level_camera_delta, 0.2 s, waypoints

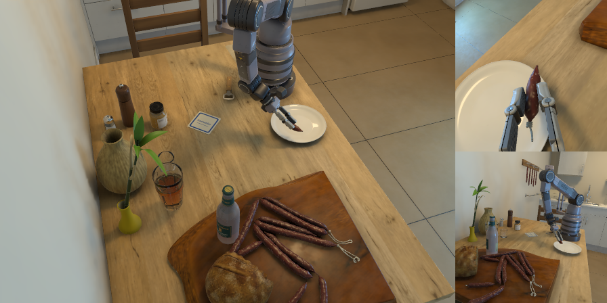R 215 948 974, 72 63 -30, -37 -2 -93, 16. Camera 1033, 0 75 66, 100 0 0

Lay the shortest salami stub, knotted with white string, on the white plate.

R510507535500482500497
